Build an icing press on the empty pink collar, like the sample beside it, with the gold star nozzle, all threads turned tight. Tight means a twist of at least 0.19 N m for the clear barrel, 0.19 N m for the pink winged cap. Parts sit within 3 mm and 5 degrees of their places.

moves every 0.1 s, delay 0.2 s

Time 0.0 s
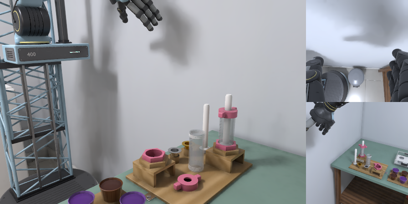C515 R486482512540575553570511430152t500408676i530590678m500590678r470590678e383361528

hold
Ri500503499r500503499
Ri500513494r500513494
Ri500520490r500520490
Ri500528482r500528482
Ri500522485r500522485
Ri500515489r500515489
Ri500507494r500507494
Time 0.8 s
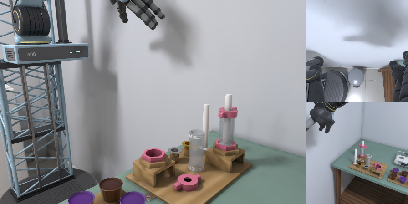C515 R486482512540575553570511430152t500408676i530609669m500590678r470609669e383361528

hold
Ri500501499r500501499
R502503491498500500500t500504500m500497500
R505508477495501501500t500507500m500493500
R506514464492502502500t500510500m500490500
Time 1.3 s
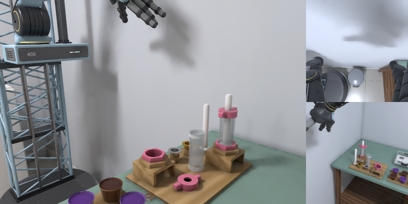C515 R486483512540575552570511430152t500407676i530621660m500590678r470621660e383361528

R504520458490502502500t500511500m500490500
R501524458488502502500t500510499m500490499
R499527459487502503500t500508499m500489499
R500528460485502503500t500506499m500489499
R500529461484500502500t500506500m500490500
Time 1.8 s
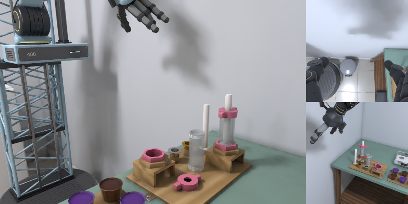C515 R489491495539582541569503427132t500421676i530623659m500577679r470623659e389363522

R501529464480489499500t500507500m500490500
R502528467475475496500t500508500m500489500
R503525470472464495500t500508500m500488500
R503523474471459496500t500509500m500494500
R503522476472457497500t500509500m500494500
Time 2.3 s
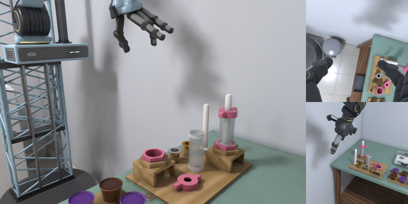C515 R489507473536592517582477447104t500431676i530623659m500559678r470623659e395367516

R505522478474456498500t500509500m500495500
R505521479475456500500t500509500m500495500
R506520479475456501500t500509500m500495500
R507520481475456502500t500509500m500495500
R507520481476456504500t500508500m500495500
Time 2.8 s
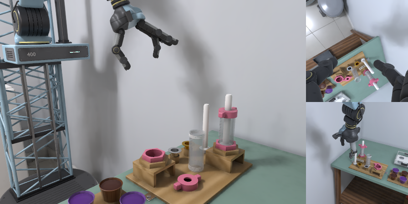C515 R491517462534594501591467525085t500442676i530623659m500550678r470623659e399372506

R508520481478456505500t500509500m500493500
R509519481480455507500t500511500
R509520481483455508500t500512500m500493500e514517480
R511520481485455509500t500505500
R513521480489454509500t500505500m500495500
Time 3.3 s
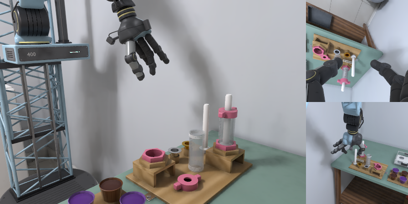C515 R496529450530595489534500594063t500455676i530623659m500542678r470623659e405379497

R513521479492454508500t500504500m500495500
R514521479495454507500t500504499
R516521480497454506500t500510498i500499501m500487498r500499501
R520522480499458505500t500501500i500502498m500499500r500502498e502548453
R521524479501464504500
